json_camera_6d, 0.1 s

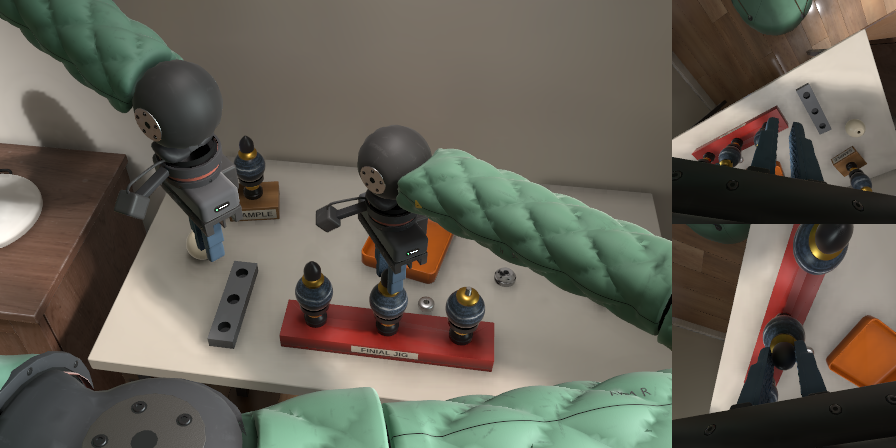R 75 73 991, 3 70 71, -40 -65 65, 24. L -153 25 864, 2 70 72, -62 -55 56, 14. Base. Camera 913, -2 -70 -71
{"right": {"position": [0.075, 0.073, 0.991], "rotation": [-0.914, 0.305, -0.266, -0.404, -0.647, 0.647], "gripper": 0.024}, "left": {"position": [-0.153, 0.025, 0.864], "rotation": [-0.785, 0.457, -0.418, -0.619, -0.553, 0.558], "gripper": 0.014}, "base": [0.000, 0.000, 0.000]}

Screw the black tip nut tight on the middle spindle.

{"right": {"position": [0.074, 0.072, 0.991], "rotation": [-0.997, -0.032, 0.063, 0.067, -0.712, 0.698], "gripper": 0.014}, "left": {"position": [-0.153, 0.025, 0.865], "rotation": [-0.785, 0.457, -0.418, -0.619, -0.553, 0.558], "gripper": 0.014}, "base": [0.000, 0.000, 0.000]}
